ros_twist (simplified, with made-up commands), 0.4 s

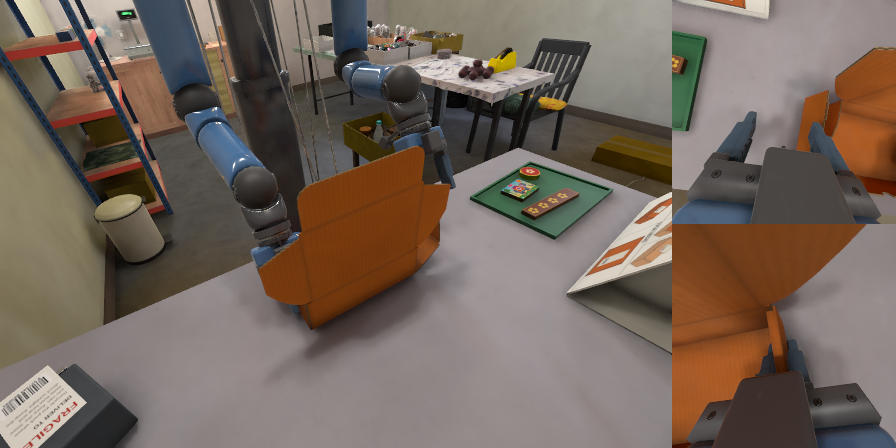R 515 -197 28, 54 -1 -84, -1 -100 0, 14. L 483 146 124, 55 -1 -83, 5 -100 5, 76. Base. Camera 892 -288 495, -71 34 -61, 49 87 -9

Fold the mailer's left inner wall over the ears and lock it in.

right_twist: {linear: {x: 0.000, y: 0.000, z: 0.000}, angular: {x: 0.00, y: 0.00, z: 0.00}}
right_gripper: {position: 0.013}
left_twist: {linear: {x: 0.039, y: -0.131, z: 0.003}, angular: {x: -0.38, y: 0.15, z: -0.09}}
left_gripper: {position: 0.076}
cmd_vel: {linear: {x: 0.000, y: 0.000}, angular: {z: 0.000}}
